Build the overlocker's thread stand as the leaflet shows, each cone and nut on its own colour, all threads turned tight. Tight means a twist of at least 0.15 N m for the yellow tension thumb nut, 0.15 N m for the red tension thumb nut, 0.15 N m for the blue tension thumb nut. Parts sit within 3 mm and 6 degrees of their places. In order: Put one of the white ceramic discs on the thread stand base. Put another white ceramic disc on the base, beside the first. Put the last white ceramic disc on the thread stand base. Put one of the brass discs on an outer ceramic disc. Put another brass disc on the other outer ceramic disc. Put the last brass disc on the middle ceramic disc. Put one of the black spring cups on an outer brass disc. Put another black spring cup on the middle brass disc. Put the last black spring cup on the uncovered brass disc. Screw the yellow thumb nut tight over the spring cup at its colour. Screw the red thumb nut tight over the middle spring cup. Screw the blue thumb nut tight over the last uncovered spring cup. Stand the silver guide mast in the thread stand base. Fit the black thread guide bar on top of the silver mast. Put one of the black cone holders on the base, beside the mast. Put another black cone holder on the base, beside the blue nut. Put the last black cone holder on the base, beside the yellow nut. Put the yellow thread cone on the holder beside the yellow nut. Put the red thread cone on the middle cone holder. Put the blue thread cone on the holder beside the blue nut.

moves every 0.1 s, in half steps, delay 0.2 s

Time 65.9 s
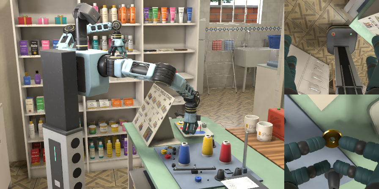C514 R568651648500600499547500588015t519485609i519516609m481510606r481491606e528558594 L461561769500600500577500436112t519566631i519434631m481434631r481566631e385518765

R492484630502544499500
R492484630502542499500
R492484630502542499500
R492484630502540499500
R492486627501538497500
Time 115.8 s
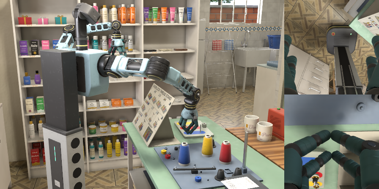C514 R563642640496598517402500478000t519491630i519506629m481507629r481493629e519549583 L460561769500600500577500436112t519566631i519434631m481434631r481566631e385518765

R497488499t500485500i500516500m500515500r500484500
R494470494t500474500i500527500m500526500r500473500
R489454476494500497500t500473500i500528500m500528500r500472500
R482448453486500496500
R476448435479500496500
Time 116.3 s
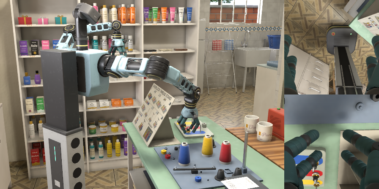C514 R563639639496599517402500478043t519469632i519529631m481528632r481471631e518549582 L461561769500600500577500436112t519566631i519434631m481434631r481566631e385518765

R474452427477500497500
R476462435480500498500
R480472449487500498500
R486484469493500500500
hold
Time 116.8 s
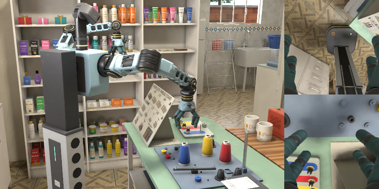C514 R559629625500600502402500478070t519457631i519543631m481543631r481457631e510540576 L460561769500600500577500436112t519566631i519434631m481434631r481566631e385518765

hold
hold
hold
R486504504504500500500t500502500i500497500m500498500r500503500
R473514506510502501500t500511500i500487500m500488500r500512500
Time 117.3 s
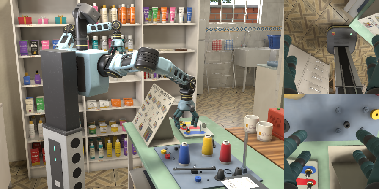C514 R558628622500600500402500478070t519457631i519543631m481543631r481457631e507538575 L461561769500600500577500436112t519566631i519434631m481434631r481566631e385518764

R455538510524506505500t500511500r500512500
R443562512535508508500t500511500i500488500m500488500r500512500
R447582512542510508500t500512500i500488500m500488500r500512500
R458588508542510508500t500503499i500497499m500496499r500503499
R474576503533508504500t500506498i500491498m500491498r500509498
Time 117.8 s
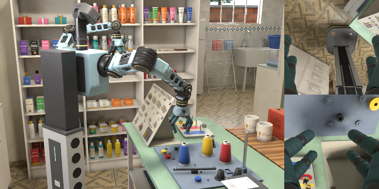C514 R550636624497599516402500482045t519469631i519530631m481531631r481469631e505538574 L460561769500600500577500436112t519566631i519434631m481434631r481566631e385518765

R488558500t500502500i500499500m500498500r500502500
R495532499t500506499i500494499m500494499r500506499
R497512499502500499500t500503501i500499501m500498501r500502501
Rt500502500i500497500m500496500r500503500
Rt500499501i500502501m500501501r500499501
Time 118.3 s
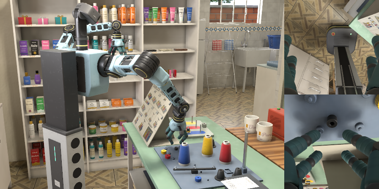C514 R546650626495594533401500486029t519477630i519522630m481523630r481477630e506544574 L461561769500600500577500436112t519566631i519434631m481434631r481566631e385518765

R497498499t500500501i500500501m500501500r500500501
R497500499m500501500
R497512499
R497522502t500500499
R497528502
R497526499
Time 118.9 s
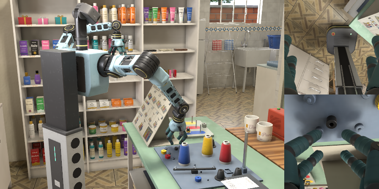C514 R546651626495594534401500486028t519478632i519522631m481522631r481478631e507544574 L461561769500600500577500436112t519566631i519434631m481434631r481566631e385518765

R497520499
R497516499
hold
hold
hold
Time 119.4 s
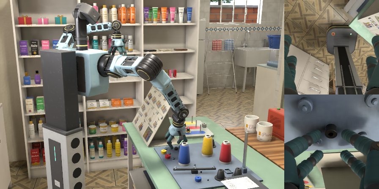C514 R545656626495594534401500486028t519478631i519522631m481522631r481478632e510547575 L461561769500600500577500436112t519566631i519434631m481434631r481566631e385518765

Rt500505500i500494499m500495500r500506499
Rt500510500i500494499m500490500
Ri500495500m500496501r500506500
Rt500504500i500496500m500495500r500505500
Rt500499500i500501500m500496500r500504500
R497500499t500502499i500495498m500495498r500503498
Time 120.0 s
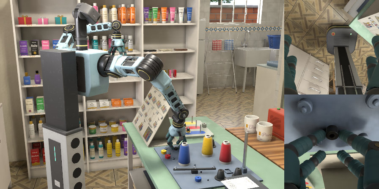C514 R545657626495594534401500486016t519486631i519517631m481516631r481483631e510547576 L461561769500600500577500436112t519566631i519434631m481434631r481566631e385518765

Rt500506498i500491497m500492497r500507497
Rt500507498i500490497m500492497r500507497
Rt500507498
hold
Rm500498499
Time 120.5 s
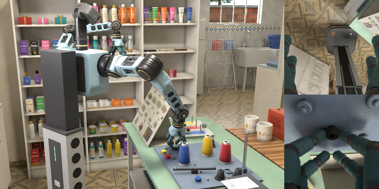C514 R545657626495594534401500486014t519486631i519516631m481508629r481491629e510547576 L461561769500600500577500436112t519566631i519434631m481434631r481566631e385518765

Ri500490497
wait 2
R498486501
R501470502
R510446506
R524430514500498500500
R551432528500494500500
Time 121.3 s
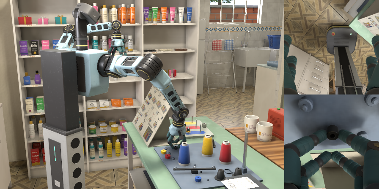C514 R546655626495594534401500486013t519487631i519516631m481506628r481492628e509546575 L461561769500600500577500436112t519566631i519434631m481434631r481566631e385518765

R576444544500490500500
R590466564501488502500
R585484580500488500500
R568492597502488499500
R546494612501488497500
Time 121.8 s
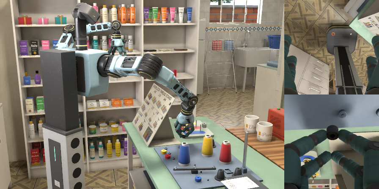C514 R558642633493594533402500481013t519487631i519516631m481506628r481492628e512547577 L460561769500600500577500436112t519566631i519434631m481434631r481566631e385518765

R523494620501488497500
R509494624501488497500
R499494626499486498500
R492494627499486498500
R487494625502486499500
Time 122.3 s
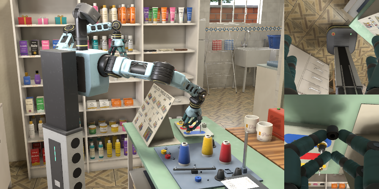C514 R569641658490594533404500471013t519487631i519516631m481506628r481492628e526557591 L460561769500600500577500436112t519566631i519434631m481434631r481566631e385518765

R483494623502486499500e536522586
R481494622502486499500e529522590
R481494622501488497500e526520596
R479496623501488497500e520520602
R479496623501488497500
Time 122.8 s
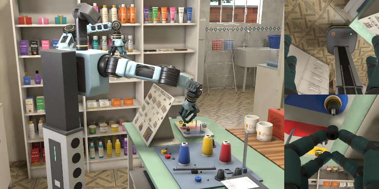C514 R568641684486594531408499461013t519487631i519516631m481506628r481492628e534563609 L461561769500600500577500436112t519566631i519434631m481434631r481566631e385518764

R480498620502490499500
R480500613502492499500
R483508586
R488514555501498497500
R493512525
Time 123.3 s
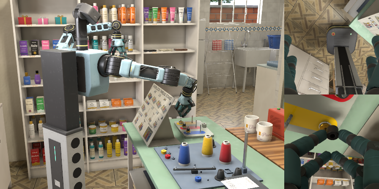C514 R564640715483594530412499452013t519487631i519516631m481506628r481492628e537568633 L461561769500600500577500436112t519566631i519434631m481434631r481566631e385518764

R498506508
R498502501500500500500
R497500499
hold
hold
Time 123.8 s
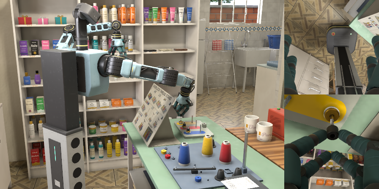C514 R562643722483594530413500451013t519487631i519516631m481506628r481492628e536570641 L460561769500600500577500436112t519566631i519434631m481434631r481566631e384518764

R499500498
R499502498
R499506498
R497508499
R497510499
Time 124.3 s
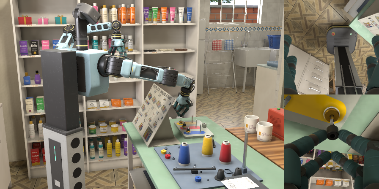C514 R562643722483594530413500451013t519487631i519516631m481506628r481492628e536570641 L460561769500600500577500436112t519566631i519434631m481434631r481566631e385518764

R497512499
R497512499
R497512499
R497510499
R496510498
